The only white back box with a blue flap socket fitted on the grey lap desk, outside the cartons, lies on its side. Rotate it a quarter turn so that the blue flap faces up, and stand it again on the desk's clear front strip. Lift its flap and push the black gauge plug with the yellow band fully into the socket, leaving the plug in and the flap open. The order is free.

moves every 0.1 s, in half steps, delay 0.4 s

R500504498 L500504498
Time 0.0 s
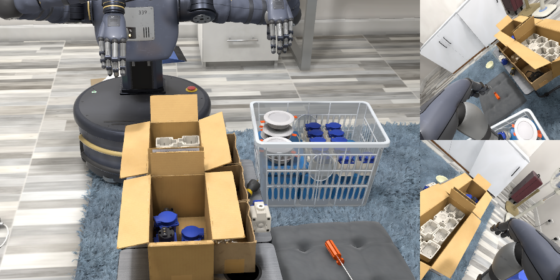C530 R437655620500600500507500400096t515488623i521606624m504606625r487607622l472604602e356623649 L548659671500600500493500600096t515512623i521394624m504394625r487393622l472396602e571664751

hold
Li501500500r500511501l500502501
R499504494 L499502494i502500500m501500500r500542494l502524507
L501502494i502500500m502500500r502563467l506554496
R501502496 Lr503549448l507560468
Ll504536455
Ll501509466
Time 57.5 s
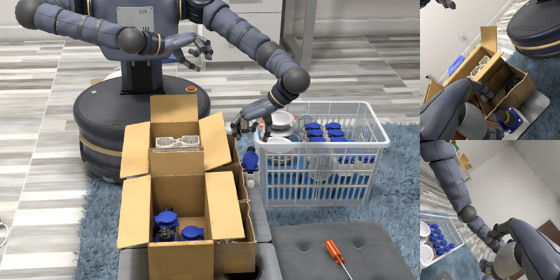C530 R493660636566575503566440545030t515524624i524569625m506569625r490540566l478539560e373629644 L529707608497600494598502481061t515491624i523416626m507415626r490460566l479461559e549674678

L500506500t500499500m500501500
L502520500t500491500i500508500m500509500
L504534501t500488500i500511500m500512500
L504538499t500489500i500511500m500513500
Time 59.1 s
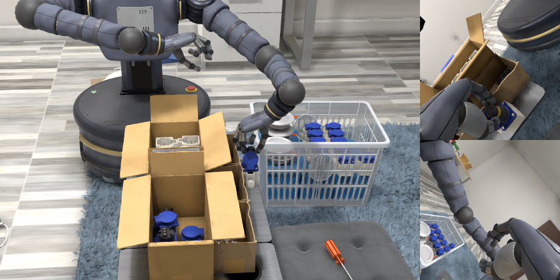C530 R493660636566575503566440545030t515524624i524569625m506569625r490540566l478539560e373629644 L530717608498600492598500478027t515474624i523432625m506432625r490460566l479461559e548678679

Lt502475490i498513496m500512495r500499498l500499498
Lt504467485i498517494m499516493r500500497
L498510498m499516493r500500497
L497520496t504467484i498518493m499518492r500500497l501499498
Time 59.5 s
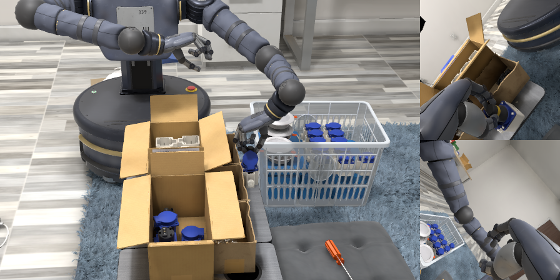C530 R493660636566575503566440545030t515524624i524569625m506569625r490540566l478539560e373629644 L530717608498600492598500478018t516469623i523435625m506436624r490460565l479461559e548678679

L497526496l501499498
L499534496t503468485r500500497l500499498
L499536496m501516493l500500498
L498542498t504468485i497518494r500499497l500500498
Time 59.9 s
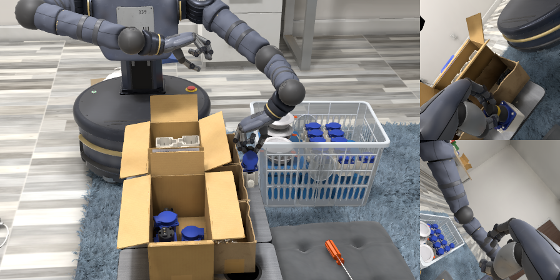C530 R493660636566575503566440545030t515524624i524569625m506569625r490540566l478539560e373629644 L530717607498600491598500478015t516466623i524436625m505437624r490460562l479460556e547678678

L500542498
hold
Lr500499499l500499499
hold
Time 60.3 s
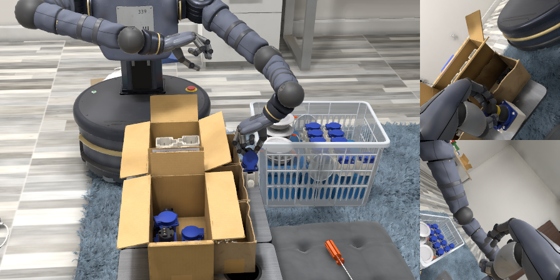C530 R493660637566575503566440545030t515524624i524569625m506569625r490540566l478539560e373629644 L529719607498600490598500478014t516466623i525436624m505438624r490459559l479459553e546679678

L500526502
L500516502
L502510500
L502506500
L500506500
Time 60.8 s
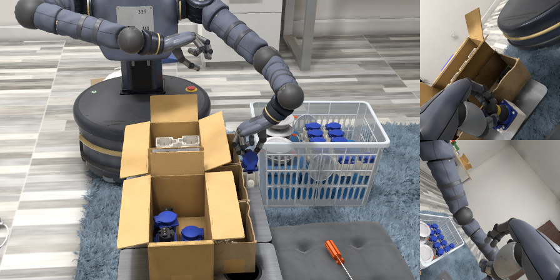C530 R493660636566575503566440545030t515524624i524569625m506569625r490540566l478539560e373629644 L529720606498600491598500478014t516466623i525436625m506438624r490458556l478458551e546679678

hold
hold
L500512500500498500500
L500518500
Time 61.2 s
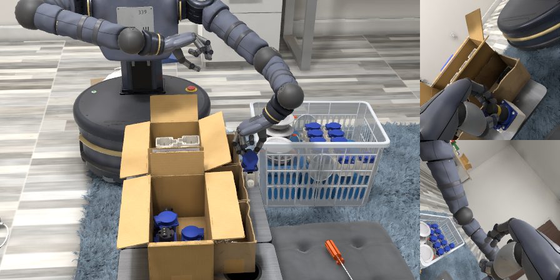C530 R493660636566575503566440545030t515524624i524569625m506569625r490540566l478539560e373629644 L529719606498600491598500478014t516466623i525436625m506437625r490458556l478458551e546679678

L500524500500498500500
L500530500
L500536502502498498500
L500540502502496498500
hold
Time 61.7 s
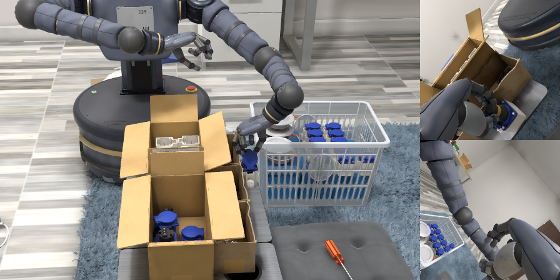C530 R493660636566575503566440545030t515524624i524569625m506569625r490540566l478539560e373629644 L529720607498600490598500479014t516466623i525436625m506438624r490458556l478458551e547679678

L500540502
hold
hold
L500528500
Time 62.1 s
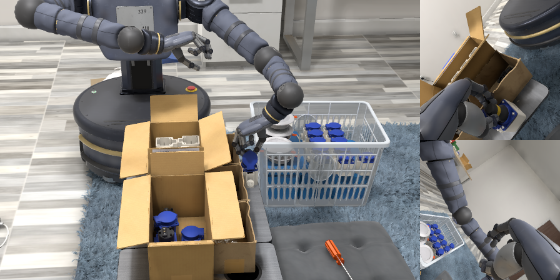C530 R493660637566575503566440545030t515524624i524569625m506569625r490540566l478539560e373629644 L528720607498599490598500481014t516466623i525437624m506438624r490458556l478458551e547680679

L500518500
L500512502
L500508502
L500508500
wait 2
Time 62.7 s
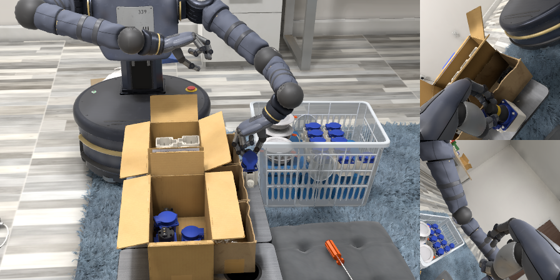C530 R493660636566575503566440545030t515524624i524569625m506569625r490540566l478539560e373629644 L529720607498600490598500481014t516466623i525436625m506438624r490458556l478458551e547680679

L502516500
L502524500502502500500
L504532501
L504538501502500498500
L504540501
hold
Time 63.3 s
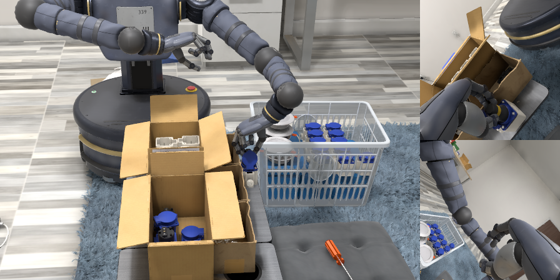C530 R493660636566575503566440545030t515524624i524569625m506569625r490540566l478539560e373629644 L528720607498600490598500481014t516466623i525436625m506437624r490458556l478458551e547680679

hold
hold
L502528502
L500518502
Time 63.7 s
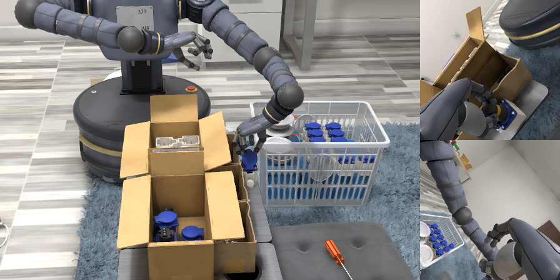C530 R493660637566575503566440545030t515524624i524569625m506569625r490540566l478539560e373629644 L529720607497599490598501480014t516466623i525436625m506438624r490458556l478458551e547680679

L500512502
L498508502
L498508502
hold
hold
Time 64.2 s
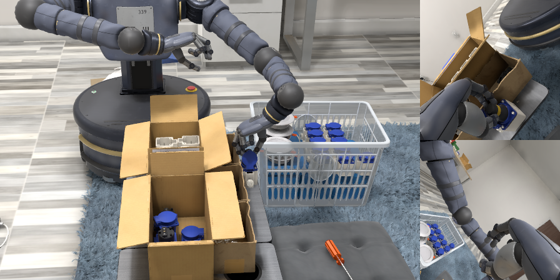C530 R493660636566575503566440545030t515524624i524569625m506569625r490540566l478539560e373629644 L529720607498600491598500480014t516466623i525436625m506438624r490458556l478458551e547680679

Lt503475490i497513496m499512495
Lt501491497i499504499m500504498
Lt500501500i500499500m500499500
Lt500502500i500498500m500498500
Lt500502500i500497500m500497500
Lt500503500i500496500m500496500
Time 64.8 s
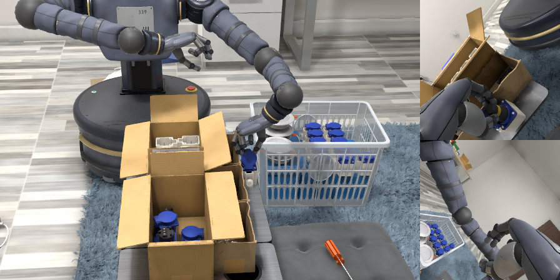C530 R493660636566575503566440545030t515524624i524569625m506569625r490540566l478539560e373629644 L528719607498600491598500480015t516467623i525436625m506438624r490458556l478458551e547680679

Li500497500m501496501
Li500501500m501496501
L502504500i500502500m501496501
L502494500i500501500m500495501e512486504
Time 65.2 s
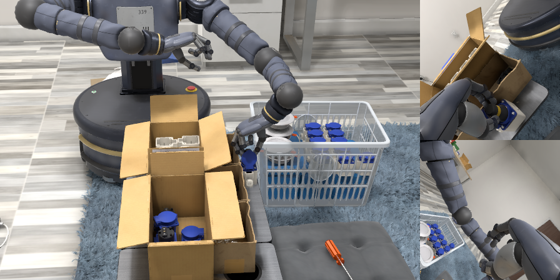C530 R493660636566575503566440545030t515524624i524569625m506569625r490540566l478539560e373629644 L528720607498600491598500480020t516470623i525433625m506436624r490458556l478458551e547680679

L502480500e512484504
L506462503496500499500t500502500m500499500r500501502l500501501e517484508
L511452508492500499500i499499500m500501500l500502503
L519448513480500499500t500503500r500501506l501503504
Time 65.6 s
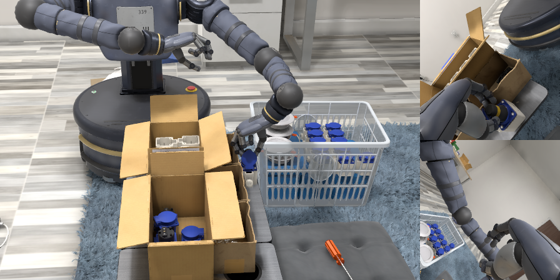C530 R493660636566575503566440545030t515524624i524569625m506569625r490540566l478539560e373629644 L528720607498600492598500480024t516472623i526433625m507433624r490458556l478458551e548679679

L524450517468500498500t500502501r500501504l501501505
L528454520464500497500i499499500l500500503
L526456518466500500500r500500502l500500503
L520466513472500500500
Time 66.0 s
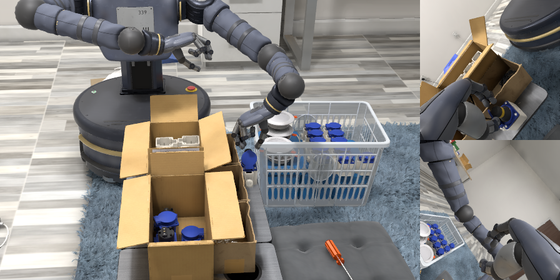C530 R493660636566575503566440545030t515524624i524569625m506569625r490540566l478539560e373629644 L530710608499599486598498480027t515473623i525432625m507431625r490459558l478460553e553677684

L515478510480500499500r500500502
L507490505490502499500r500500502l500500501
hold
Lr499500502
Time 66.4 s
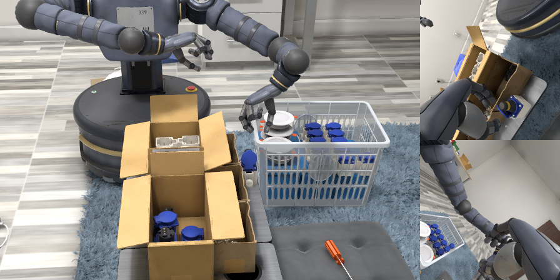C530 R493660636566575503566440545030t515524624i524569625m506569625r490540566l478539560e373629644 L536699612501592461598492482029t515475624i524431625m507431625r491460563l478461558e562676697

hold
hold
hold
hold
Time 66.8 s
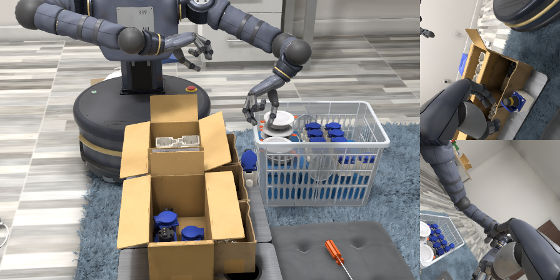C530 R493660636566575503566440545030t515524624i524569625m506569625r490540566l478539560e373629644 L537696613501589455598490482029t515475624i524431625m507431625r490460565l478461559e563675700

hold
hold
hold
hold
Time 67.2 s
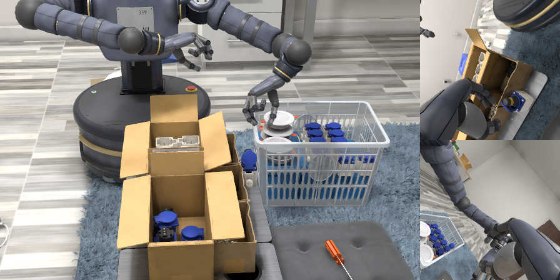C530 R493660636566575503566440545030t515524624i524569625m506569625r490540566l478539560e373629644 L537696613501589455598490482029t515475624i524431625m507431625r490460566l478461559e563675700

hold
hold
hold
hold
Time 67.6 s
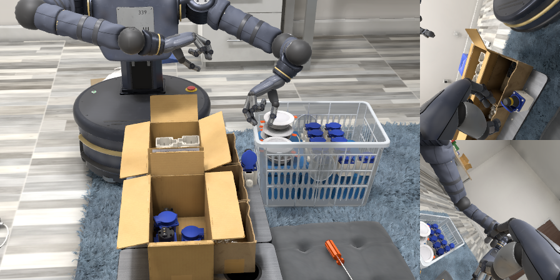C530 R493660636566575503566440545030t515524624i524569625m506569625r490540566l478539560e373629644 L537697613501589455598490482029t515475624i524431625m507431625r490460566l478461559e563675700

done
